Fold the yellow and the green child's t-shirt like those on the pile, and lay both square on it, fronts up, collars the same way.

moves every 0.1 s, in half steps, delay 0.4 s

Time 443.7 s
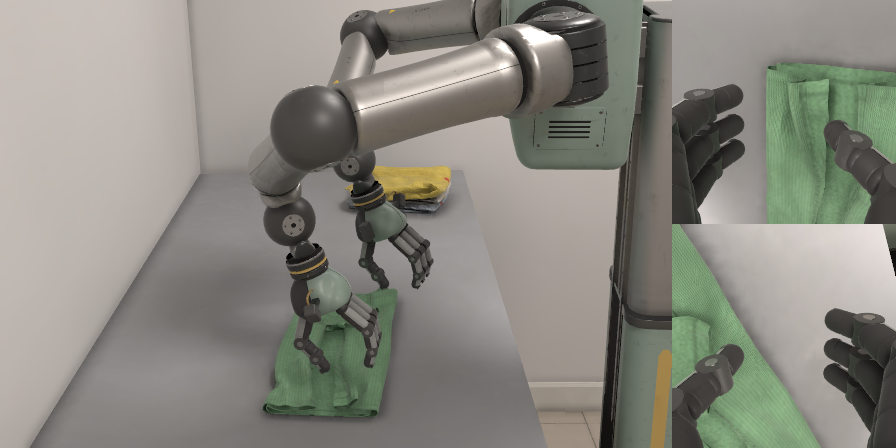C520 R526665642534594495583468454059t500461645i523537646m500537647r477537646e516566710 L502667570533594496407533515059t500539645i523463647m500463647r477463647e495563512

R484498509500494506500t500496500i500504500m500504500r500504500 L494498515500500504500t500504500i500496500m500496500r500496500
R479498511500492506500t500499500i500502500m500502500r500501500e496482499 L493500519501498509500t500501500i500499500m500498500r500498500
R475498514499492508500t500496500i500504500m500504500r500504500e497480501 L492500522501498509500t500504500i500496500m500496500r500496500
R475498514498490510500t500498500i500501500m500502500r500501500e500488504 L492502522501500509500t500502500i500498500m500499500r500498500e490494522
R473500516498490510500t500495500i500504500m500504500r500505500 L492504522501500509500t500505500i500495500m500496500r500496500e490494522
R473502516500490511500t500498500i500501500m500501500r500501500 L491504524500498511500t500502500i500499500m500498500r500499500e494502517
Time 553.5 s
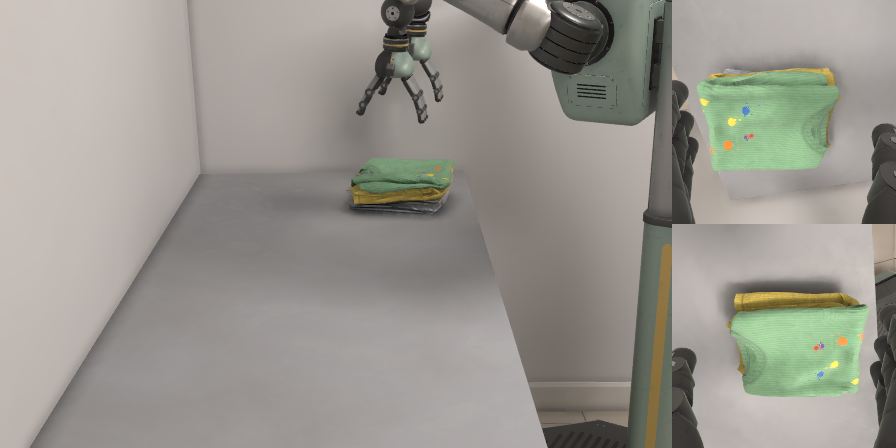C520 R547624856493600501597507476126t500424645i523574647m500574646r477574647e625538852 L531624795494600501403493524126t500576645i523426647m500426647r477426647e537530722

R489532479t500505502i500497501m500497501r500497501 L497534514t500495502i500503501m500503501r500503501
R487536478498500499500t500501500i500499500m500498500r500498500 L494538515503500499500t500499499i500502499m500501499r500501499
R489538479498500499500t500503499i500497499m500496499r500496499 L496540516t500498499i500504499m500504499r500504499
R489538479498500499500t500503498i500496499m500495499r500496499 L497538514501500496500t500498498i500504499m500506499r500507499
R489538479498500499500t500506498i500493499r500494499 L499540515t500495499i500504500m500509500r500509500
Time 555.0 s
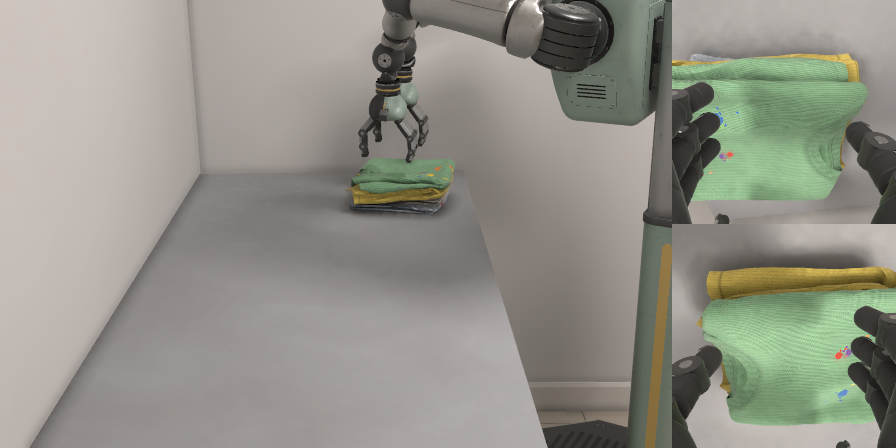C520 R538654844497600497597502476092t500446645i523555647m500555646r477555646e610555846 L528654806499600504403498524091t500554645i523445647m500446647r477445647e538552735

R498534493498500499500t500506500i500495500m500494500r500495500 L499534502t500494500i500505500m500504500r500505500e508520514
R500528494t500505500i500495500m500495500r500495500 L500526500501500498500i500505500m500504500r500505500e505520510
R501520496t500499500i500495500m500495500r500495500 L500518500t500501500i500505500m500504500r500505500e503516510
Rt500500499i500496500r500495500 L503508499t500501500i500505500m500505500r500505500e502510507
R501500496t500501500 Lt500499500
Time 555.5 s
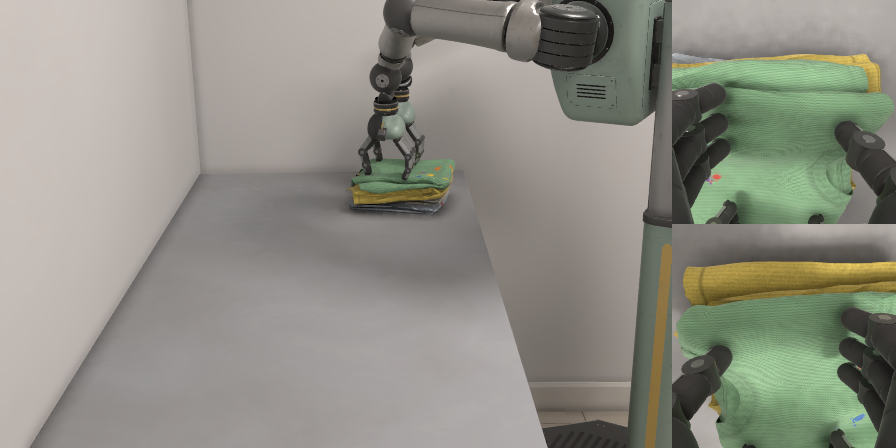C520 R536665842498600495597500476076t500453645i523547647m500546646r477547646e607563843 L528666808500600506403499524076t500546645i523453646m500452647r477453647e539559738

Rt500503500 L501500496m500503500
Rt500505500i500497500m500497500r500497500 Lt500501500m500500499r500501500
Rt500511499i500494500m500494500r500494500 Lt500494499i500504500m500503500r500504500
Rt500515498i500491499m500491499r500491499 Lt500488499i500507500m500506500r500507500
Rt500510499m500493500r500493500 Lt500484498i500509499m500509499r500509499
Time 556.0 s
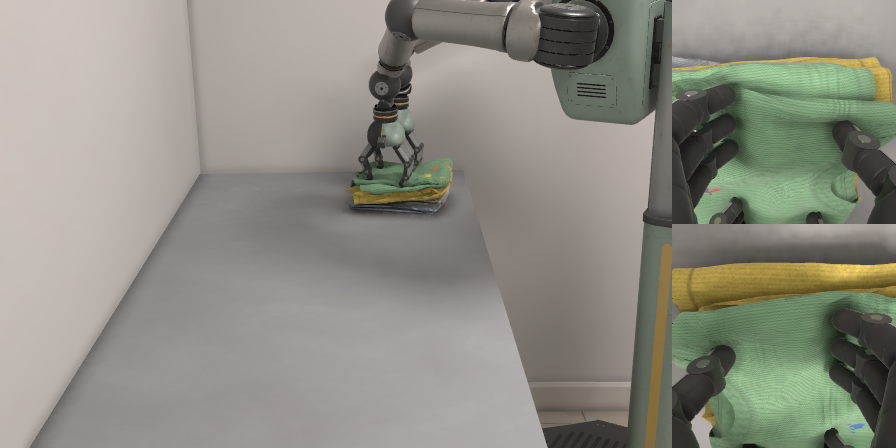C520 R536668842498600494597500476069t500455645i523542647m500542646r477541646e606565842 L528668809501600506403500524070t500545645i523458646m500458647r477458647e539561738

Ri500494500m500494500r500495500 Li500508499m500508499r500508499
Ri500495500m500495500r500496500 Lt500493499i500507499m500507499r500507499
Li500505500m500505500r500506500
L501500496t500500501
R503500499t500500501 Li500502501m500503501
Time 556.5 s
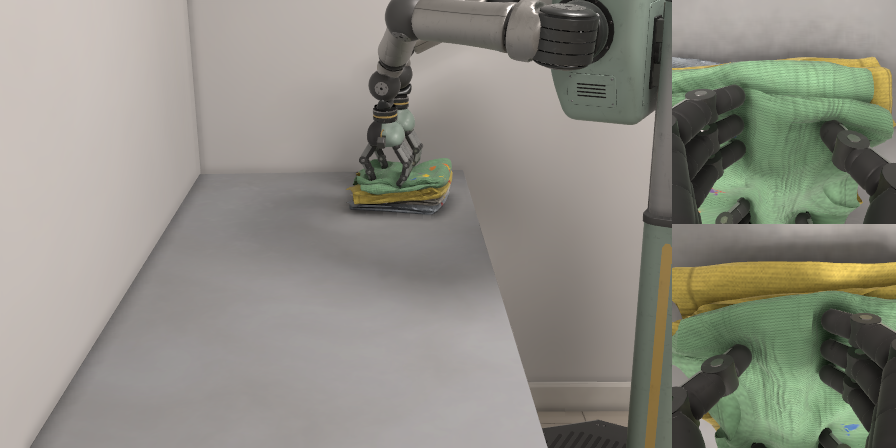C520 R536668842498600494597500476048t500468644i523533646m500533646r477533646e606565842 L528668809501600506403500524049t500532644i523467646m500466646r477466646e539561738

Rt500499501 Li500502501
Lr500502500
R501498498
L501500498
Li500501500m500501500
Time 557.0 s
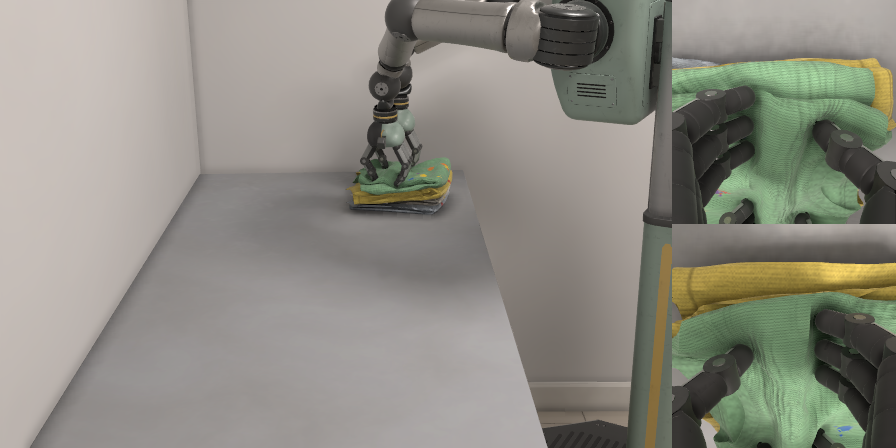C520 R536668842498600494597500476045t500467645i523531646m500530646r477530646e606565843 L528668809501600506403500524042t500531645i523472647m500471647r477471646e539561738

hold
Rt500499500 Lt500501500
R501500496
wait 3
L501500498
hold
hold
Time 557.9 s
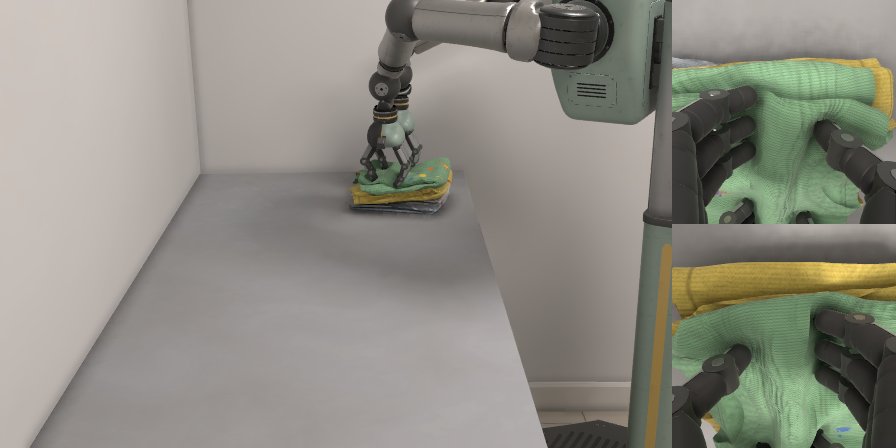C520 R536669842498600494597500476046t500466645i523531646m500530646r477530646e606565842 L528669809501600506403500524042t500531645i523473647m500472647r477472646e539561738

hold
hold
L501500496
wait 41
R500500500 L500498500
R497500501t500498501i500502501m500502501r500502501 L498498499t500502500i500498500m500498500r500498500
R497498501t500492501i500508501m500509501r500508501 L496500499t500509501i500490501m500490501r500491501
R498498499t500487500i500514500m500514500r500514500 L496500500t500515500i500483500m500484500r500484500
R498498499t500487500i500513500m500513500r500513500 L497498501t500515500i500484500m500485500r500484500
R497500501t500489500i500511500 L498498499t500513499r500487499
Rt500491499i500508500 L498498499t500510500r500491500
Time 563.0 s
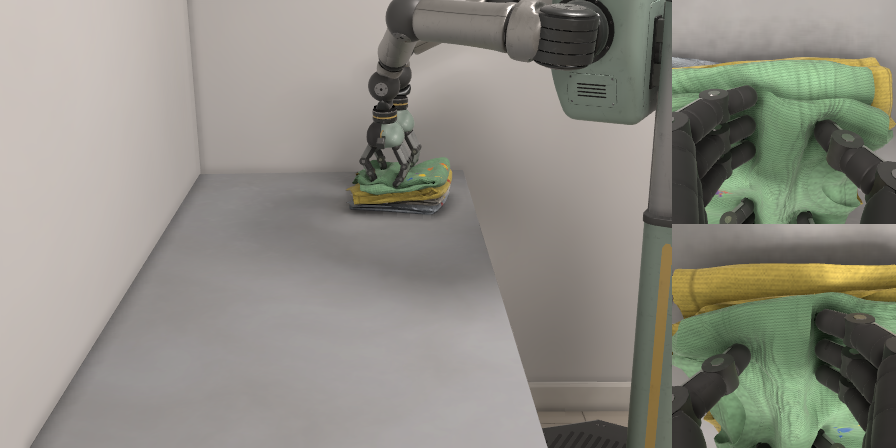C520 R536669842498600494597500476051t500464645i523533647m500533647r477533647e605565842 L527669809501600506403500524047t500533645i523470647m500469647r477469646e539562739

R498498499i500506499m500502500 L497500501t500507500r500494500
R497498501 L497500501r500500501
R497498501 L498498499t500499500r500502500
R497498501t500501500i500501500 L496498499502500501500t500497500r500501500
Rt500503500 L496498500t500493500i500502500m500502500r500502500
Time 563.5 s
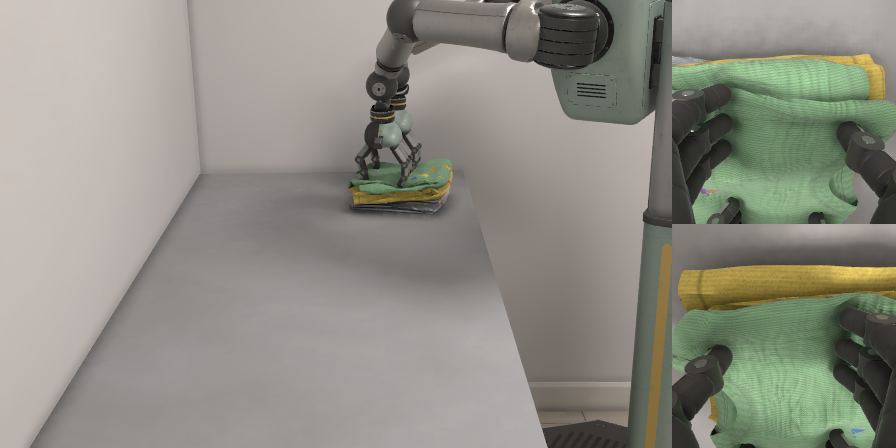C520 R534669843498600494597500476078t500450645i523548647m500545647r477545647e604565841 L526669810501600506403500524078t500550645i523455647m500454647r477451646e540562740

R499500502i500499501 L496498500t500489500i500504500m500504500r500504500
R497500501 L497498501t500489500i500506500m500506500r500505500
Rt500505501i500496501m500498500r500498500
Rt500509500i500494500m500495500r500496500 Lt500495500i500505500m500505500r500505500
Rt500512500i500493500m500494500r500494500 Li500504500m500505500r500505500
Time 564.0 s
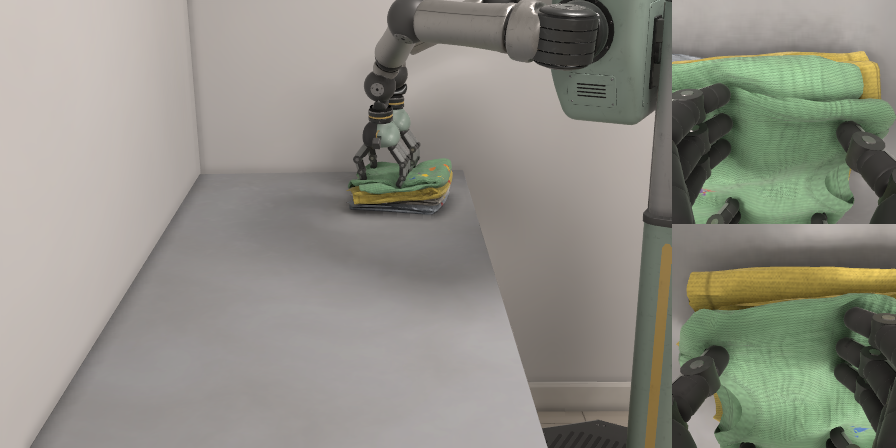C520 R533669844498600494597500476078t500451644i523550646m500546647r477546647e603566839 L525669811501600506403499524073t500546645i523455647m500455647r477453647e540562740

Rt500509500 Li500504500
Ri500495500m500495500r500494500 Lr500504500
Rt500503500i500495500m500495500r500495500 Li500503500m500502500
Rr500495500
Ri500496500m500496500 Lm500502500
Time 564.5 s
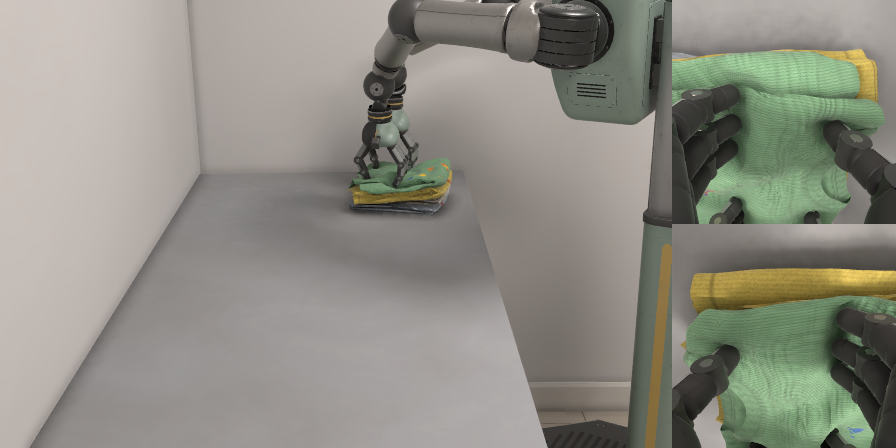C520 R533669844498600494597500476063t500461645i523544647m500541647r477542647e603566839 L525669811501600506403499524059t500538645i523462647m500462647r477458647e541563740

hold
Rr500498500
hold
hold
hold
hold
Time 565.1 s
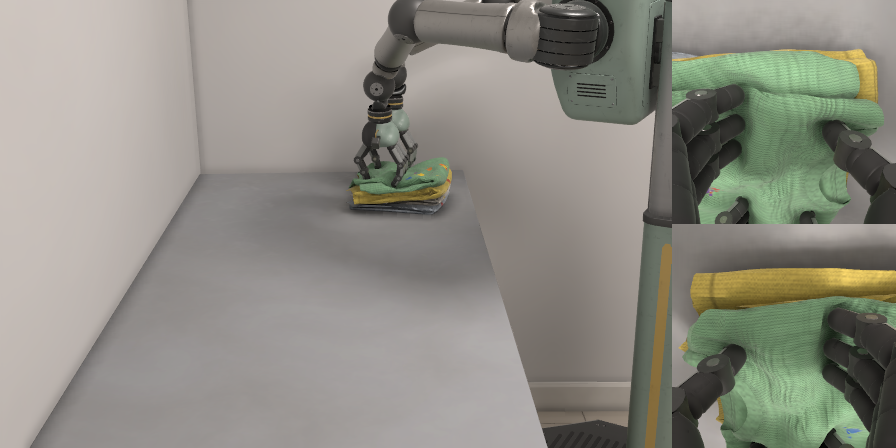C520 R533669844498600494597500476056t500463645i523538647m500536647r477536647e603566839 L525669811501600506403499524056t500538645i523464647m500464647r477460647e541563740

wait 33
R501498498t500499500 L499500497
Lt500501500
R498500499t500496500i500502500m500503500r500504500 L499500497t500504500i500496500m500496500r500499500
R498500499t500498500i500499500m500502500r500502500 L499498497t500502500i500498500m500498500r500501500
R499498497t500495500i500503500m500505500r500506500 L496498499t500505500i500495500m500495500r500498500
R499498497t500498500i500501500m500503500r500502500 Lt500502500i500498500m500498500r500500499
R498500499t500495500i500504500m500504500r500504500 L499500497t500505500i500496500m500495500r500496500
Rt500498500i500502500m500501500r500501500 L499500497t500502500i500499500m500498500r500499500
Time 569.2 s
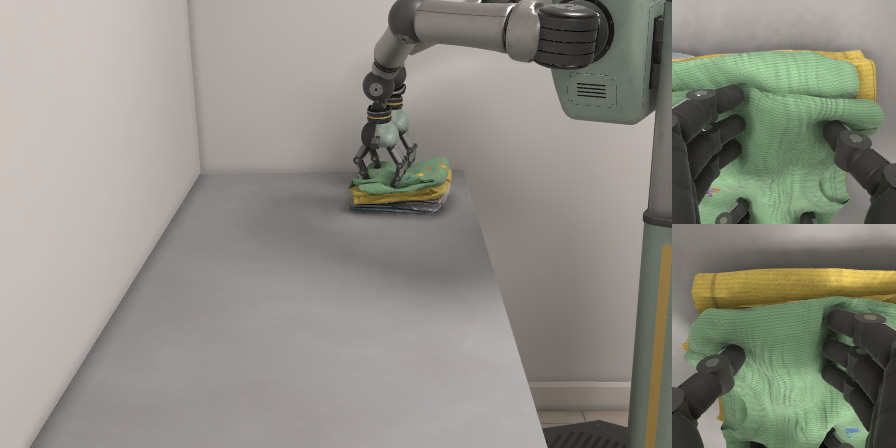C520 R532669844498600494597500476059t500461645i523539647m500537647r477537647e602566838 L524669811501600506403499524060t500539645i523462647m500462647r477460647e541563740

R499500497t500495500i500505500m500504500r500504500 L498500499t500505500i500496499m500496499r500496500
R499498497t500498500i500503499m500501500r500502500 L498500499t500502500i500498499m500499499r500498500
R498498499t500495500i500506499m500504500r500505500 L499500497t500505500i500495500m500496500r500495500
Rt500493500i500507500m500507500r500507500 L499500497t500507500i500493500m500493500r500492500
R501500498t500490500i500508500m500511500r500510500 Lt500510500i500490500m500490500r500488500
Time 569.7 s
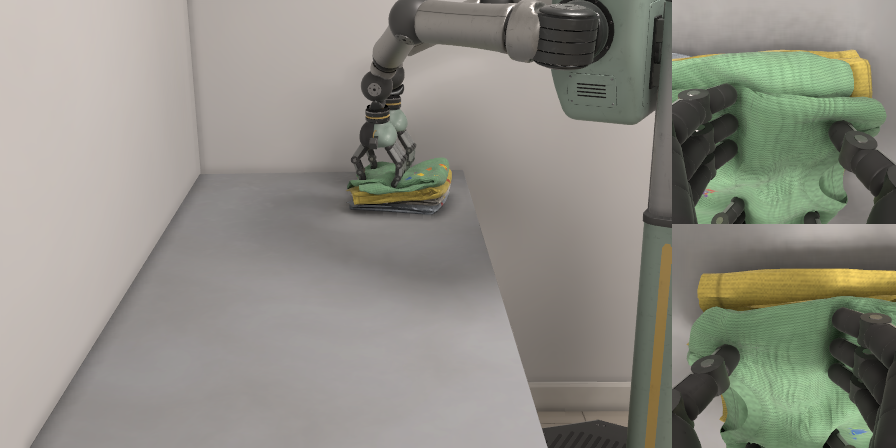C520 R531669844498600494597500476067t500457645i523543647m500542647r477541647e602567837 L523669811501600506403500524068t500543645i523458647m500458647r477457646e541563741

Rt500489500i500508500m500511499r500510499 Lt500510500i500490500m500490500r500486499
Rr500509499 Lr500488499
Ri500504500m500503500r500507499
Ri500503500m500501500r500505500
Rr500502500 Lr500499500
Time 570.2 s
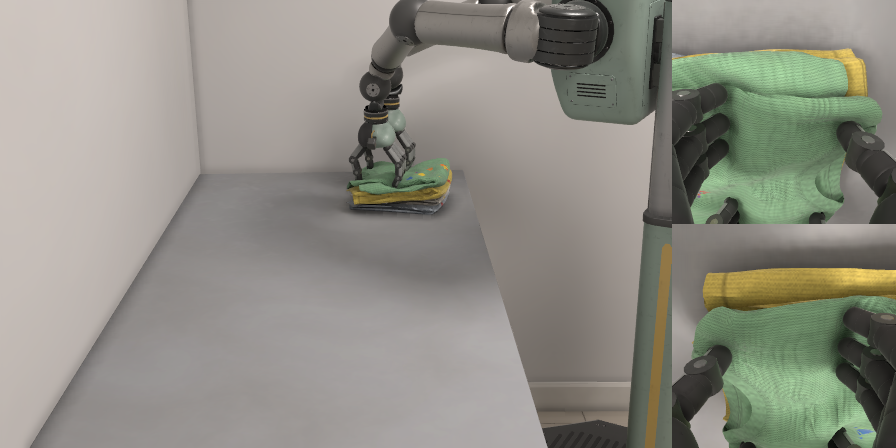C520 R531669844498600494597500476085t500449645i523552646m500551647r477550647e601567836 L523669811501600506403499524085t500552645i523449647m500449647r477446647e541563741

Ri500502500r500499500 Lr500503501
Lr500506501
Rr500498500 Lt500501500m500498500r500506501
Lr500505500
hold
Lr500503500
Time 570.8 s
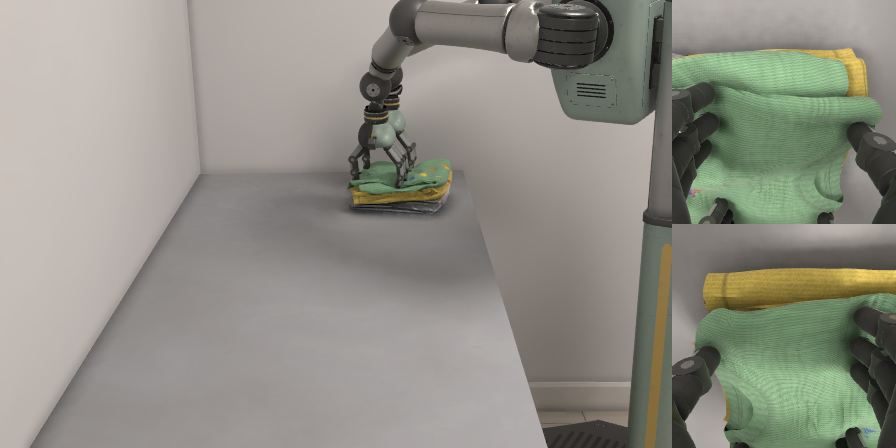C520 R531669844498600494597500476096t500443645i523557647m500556646r477558646e601567836 L523669811501600506403499524094t500557645i523444647m500445647r477438646e541563741

Ri500500501
Ri500500501
Ri500499500
hold
R503494497 L501494496
R503488497 L501488496m500499499
R503484497 L501482498
R503480497 L501480498m500500499
R503478499 L501478496m500501500r500499500
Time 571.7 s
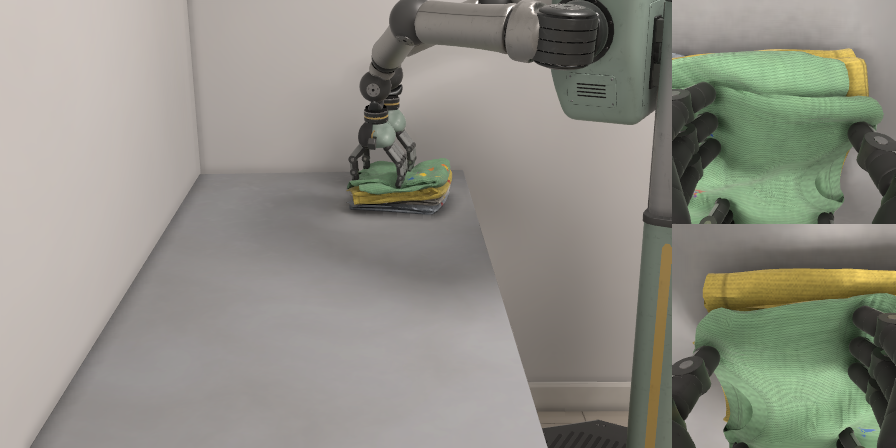C520 R531669844498600494597500476096t500442645i523556647m500556646r477557646e601567836 L523669811501600506403500524096t500557645i523444647m500444647r477444646e541563741

R503478499 L503478497r500499500
R503480497 L501480496
R503482497 L501482496
R503480497t500499500i500501500m500501500r500501500 L501482496t500501500i500499500m500499501r500499500
R503478497r500500501 L501480496i500499500
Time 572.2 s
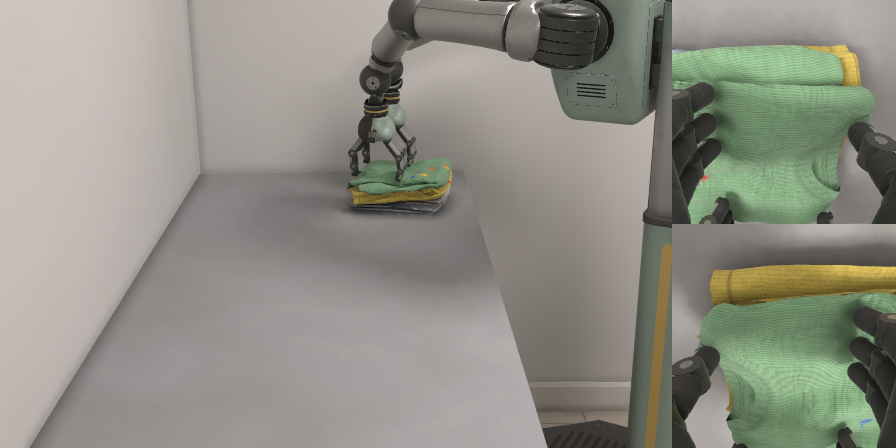C520 R531664845498600494597500476096t500442645i523556647m500556646r477556646e602564838 L523664811501600506403499524096t500558645i523444647m500444646r477444647e541560740

R504472500502500501500t500497500i500503500m500503500r500502500 L502474494499500502500t500503500i500497500m500497500r500497500
R506466500t500499500i500500499m500501500r500499500 L504466495t500501500i500499500m500500499r500499500
R508460501502500501500t500497500i500503500m500503500r500503500 L507458494499500502500t500504500i500497500m500497500r500497500
R509454503502500501500t500498500i500499500m500499500r500501500 L507456488497500501500t500502500i500500499m500500501r500501500
R513454505502500501500t500497500i500503500m500503500r500503500 L507456486497500503500t500503500i500497500m500497500r500497500
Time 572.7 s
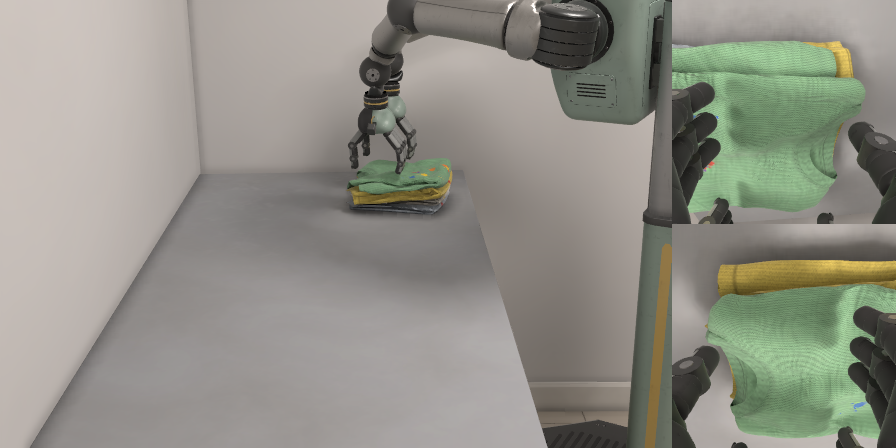C520 R531659845498600495597501476098t500441645i523557647m500557647r477557647e603560839 L523659811500600506403499524098t500558645i523443647m500443647r477443647e540556739

R515456506504500501500t500497500i500501500m500501500r500501500 L508456484t500503500i500499500m500500499r500499500
R518458509i500503500m500504500r500503500 L509456482499500502500i500496500m500497500r500496500
R519458511502500501500t500497500m500502500 L510456478499500502500t500503500i500499500m500498500r500498500
R519458511501500503500t500498500i500503500m500503500r500503500 L512460479499500502500i500497500m500497500r500497500
R522460510502500501500t500497500 L510460478499500504500t500503500i500498500
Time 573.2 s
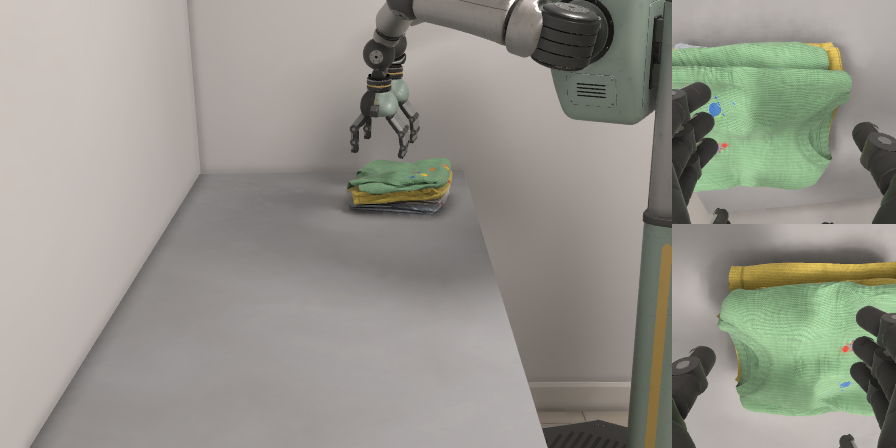C520 R533647846497600497597502476104t500438645i523559647m500559647r477559647e607553842 L524647809498600504403497524104t500562645i523440647m500440647r477440647e539548736

R523460513504500501500i500503500m500503500r500503500 L514460475i500497500m500497500r500497500
R523460513t500497500 L514458475497500501500t500503500
R524460515502502501500i500503500m500503500r500503500 L512462473497500501500i500497500m500497500r500497500e503470486
R524464515502502501500t500497500 L514464473t500503500m500498500
R525466514502500501500t500498500i500503500m500503500r500503500e521476506 L514464473499500502500t500502500i500497500m500497500r500497500
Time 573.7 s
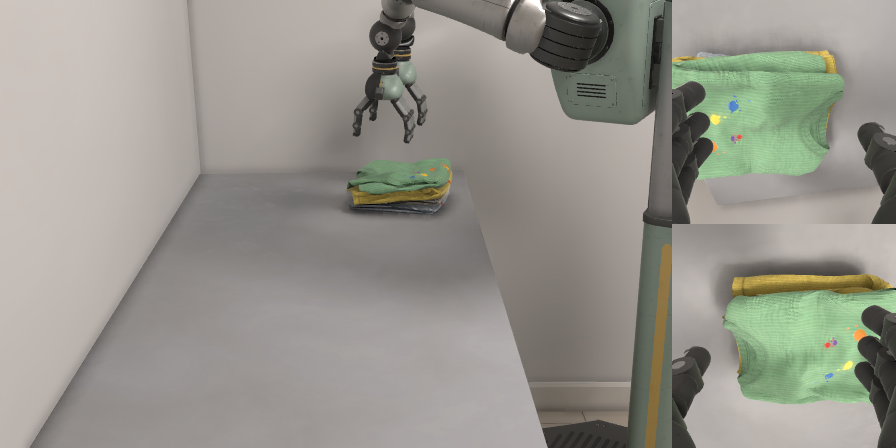C520 R538636850495600499597504476111t500434645i523563647m500563647r477563647e614546847 L527636804496600504403495524112t500566645i523437647m500437646r477437647e537540730

R523468513502500501500t500497500e521468501 L514466473497498503500t500503500
R520472510502500501500i500503500m500503500r500502500e515474499 L513472477i500498500m500497500r500497500
R516478508502500501500t500495500i500505500m500505500r500505500e511482500 L509478482499500502500t500504500i500495500m500495500r500495500
R511488506t500495500i500506500m500506500r500506500e504496501 L505488487t500505500i500494500m500495500r500495500
Li500496500
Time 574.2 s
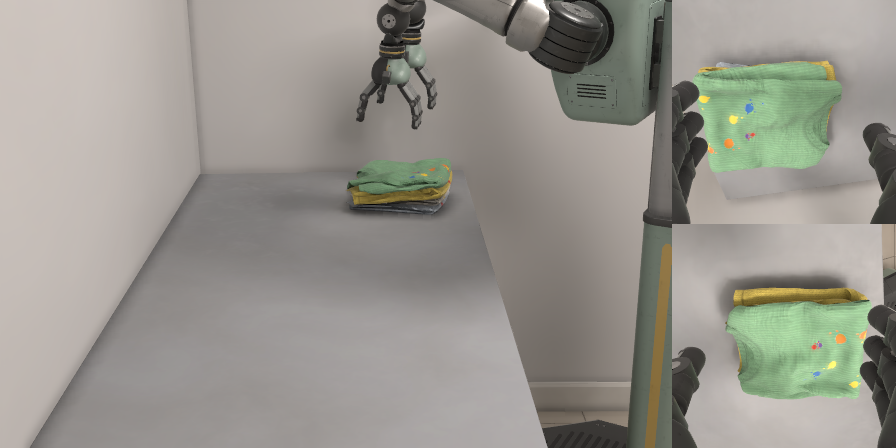C520 R544627855494600501597506476119t500430645i523567647m500567647r477567647e622538850 L530627797494600502403493524120t500570645i523432647m500432646r477432647e537532724

hold
R501498496
hold
hold
hold
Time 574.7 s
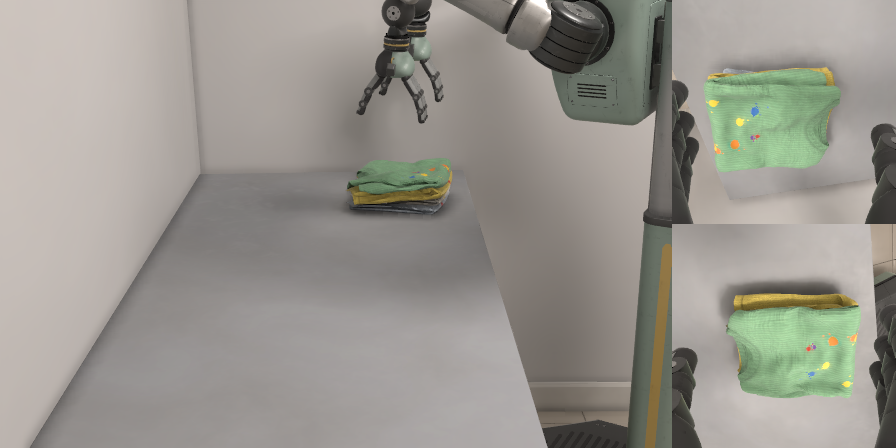C520 R547624857494600502597507476126t500425645i523574647m500574646r477574646e624536851 L531624795493600502403493524126t500576645i523426646m500426646r477426647e537530722

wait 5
R501496496
hold
hold
hold
hold
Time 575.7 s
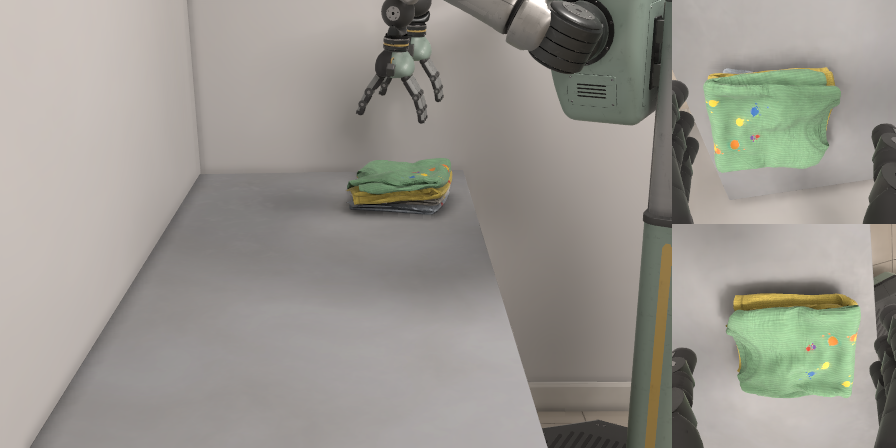C520 R547624856494600502597506476126t500424645i523574647m500574647r477574647e624536851 L531624795493600502403493524126t500576645i523426646m500426646r477426647e537530722

hold
hold
hold
hold
hold
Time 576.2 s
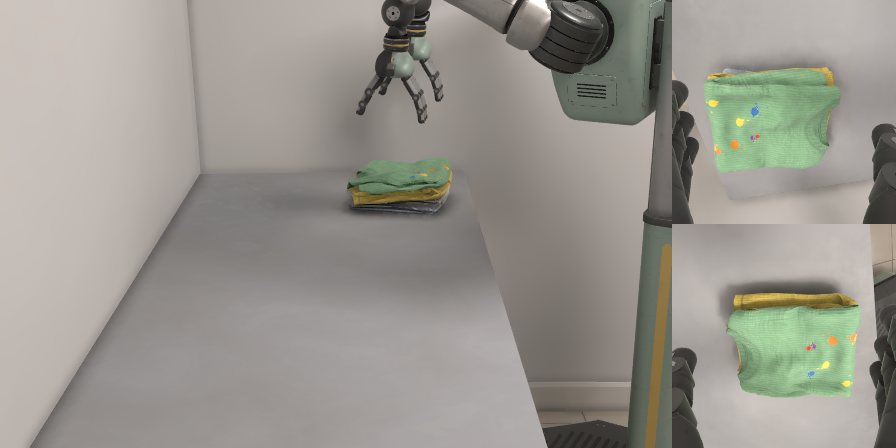C520 R547624856494600502597506476126t500424645i523574647m500574647r477574647e624536851 L531624795493600502403493524126t500576645i523426646m500426646r477426647e537530722

hold
hold
hold
hold
hold
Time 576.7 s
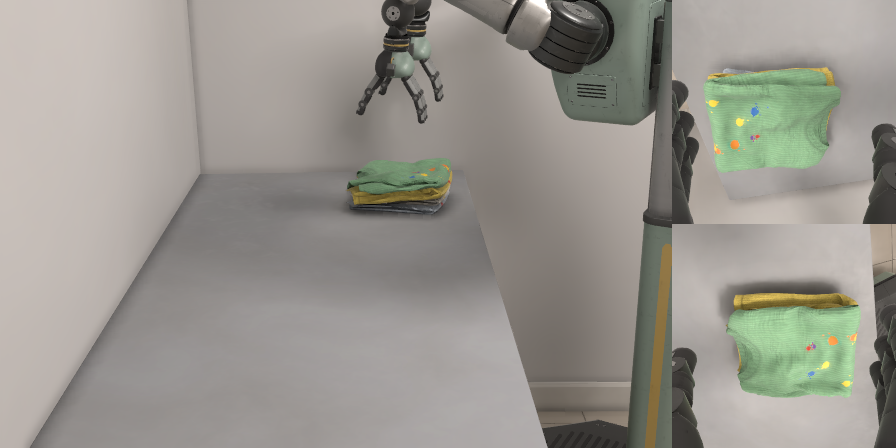C520 R547624856494600502597506476126t500424645i523574647m500574647r477574647e624536851 L531624795493600502403493524126t500576645i523426646m500426646r477426647e537530722

done
